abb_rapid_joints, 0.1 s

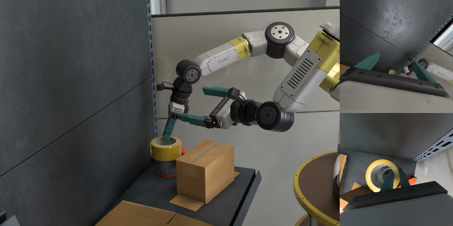R joints 22 55 52 80 121 -53 19, 771 -63 134, 32 13 -94, 38 -92 0, 20. L joints 24 -3 -5 145 120 60 46, 555 207 373, 93 -36 -7, -31 -86 40, 110. Camera 141 1393 813, 36 -86 -35, -93 -37 -5
T_ROB_R: MoveAbsJ [22.3,54.6,52.4,80.4,120.6,-53.0,19.3], vmax, fine, tool0;
T_ROB_R: g_MoveTo 20.0;
T_ROB_L: MoveAbsJ [23.7,-2.6,-5.2,145.4,120.1,60.5,46.5], vmax, fine, tool0;
T_ROB_L: g_MoveTo 110.0;

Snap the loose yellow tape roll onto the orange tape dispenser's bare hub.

T_ROB_R: MoveAbsJ [23.7,54.2,52.5,81.3,120.6,-52.3,18.9], vmax, fine, tool0;
T_ROB_R: g_MoveTo 0.0;
T_ROB_L: MoveAbsJ [23.7,-2.6,-5.1,145.4,120.2,60.4,46.4], vmax, fine, tool0;
